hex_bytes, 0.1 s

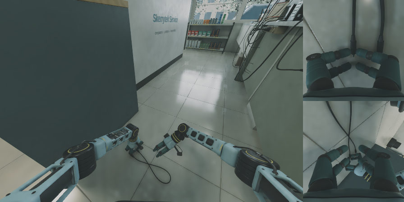R 40 645 326, -71 66 -24, -49 -71 -51, 23, tips 19 -20 131, 19 19 131, -19 19 131, -19 -19 131. L -122 747 402, 0 100 0, -69 0 -72, 8, tips 19 12 109, 19 -12 109, -19 -12 109, -19 12 109. Base. Camera 740, 0 60 80, 100 0 0

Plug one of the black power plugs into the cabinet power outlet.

800800800800800800CAA800800800800800800800800800800800800800800800800800800FAF80080E8008007ED8018008198008007E7800800800800
